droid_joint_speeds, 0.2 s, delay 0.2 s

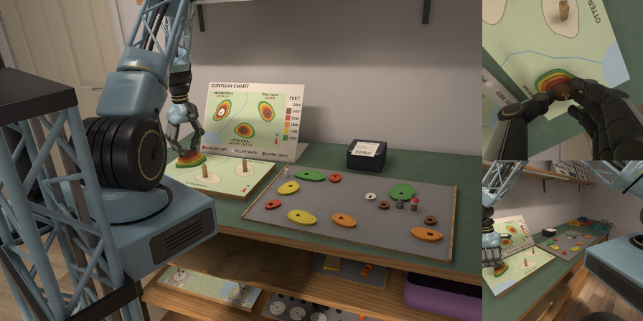R joints -30 49 25 93 -26 43 -98, 547 531 96, -1 1 -100, -96 27 1, 31, tips 0 -25 176, 30 22 177, 0 29 179, -30 22 177. Torso joints 565. Base. Camera -219 -661 661, 59 69 -42, 73 -68 -9

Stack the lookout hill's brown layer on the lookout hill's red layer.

[0.00, 0.00, 0.00, 0.00, 0.00, 0.00, 0.00, 0.81, 0.000, -0.051, 0.005, 0.000, 0.042, 0.006, 0.000, 0.041, 0.004, 0.000, 0.042, 0.006, -0.001, 0.000, 0.000, 0.00]
